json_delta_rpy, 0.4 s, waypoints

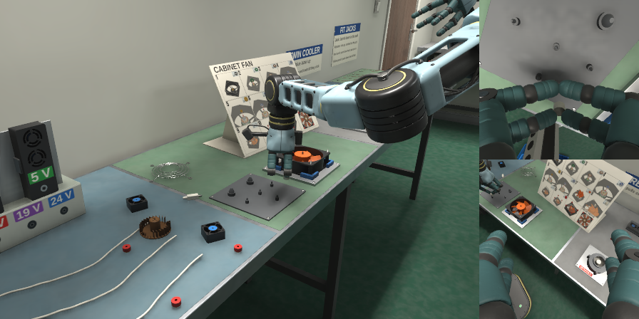R 432 -145 387, 50 63 -60, 82 -56 9, 112, tips 19 -66 131, 19 66 131, -19 66 131, -19 -66 131. L 416 436 50, 1 0 -100, 74 -67 0, 0, tips 19 7 108, 19 -7 108, -19 -10 109, -19 10 109. Base. Camera -218 1015 462, 74 -54 -39, -59 -81 0

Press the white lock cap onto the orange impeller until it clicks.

{"right": {"position": {"x": 0.6, "y": -0.5, "z": -0.3}, "rotation": {"roll": 0.1, "pitch": 0.0, "yaw": 0.0}}, "left": {"position": {"x": 51.1, "y": -79.2, "z": 41.8}, "rotation": {"roll": -0.1, "pitch": 0.2, "yaw": -1.5}, "thumb": {"thumb_x": 0.0, "thumb_y": -0.2, "thumb_z": 1.0}, "index": {"index_x": 0.0, "index_y": 1.5, "index_z": 0.2}, "middle": {"middle_x": 0.0, "middle_y": 3.0, "middle_z": -2.0}, "ring": {"ring_x": 0.0, "ring_y": -3.1, "ring_z": -1.9}}}
